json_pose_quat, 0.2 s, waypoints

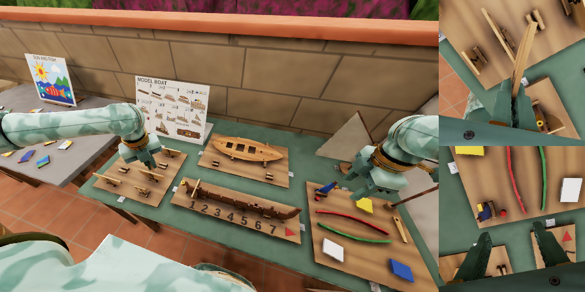R 453 -295 169, 0 0 -100, -100 -2 0, 55. L 362 349 133, 0 1 -100, 73 -68 0, 4. Base. Head 17 47. Camera 138 23 572, 65 20 -73, 29 -96 0
{"right": {"position": [0.453, -0.295, 0.169], "rotation": [0.000, -0.714, 0.701, -0.002], "gripper": 0.055}, "left": {"position": [0.362, 0.349, 0.133], "rotation": [0.003, -0.917, -0.399, -0.002], "gripper": 0.004}, "base": [0.000, 0.000, 0.000], "head": [0.299, 0.824]}

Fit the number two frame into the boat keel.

{"left": {"position": [0.360, 0.302, 0.133], "rotation": [0.003, -0.947, -0.321, 0.001], "gripper": 0.000}}
